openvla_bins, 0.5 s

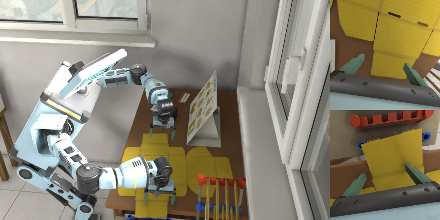R -26 417 1611, -7 83 55, -100 -7 -2, 110. L -18 149 1968, -8 83 56, -100 -7 -5, 110. Base. Camera 1253, -1 -83 -55

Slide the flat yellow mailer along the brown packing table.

98 128 129 128 128 128 255 121 148 142 128 127 129 255 128 128 128
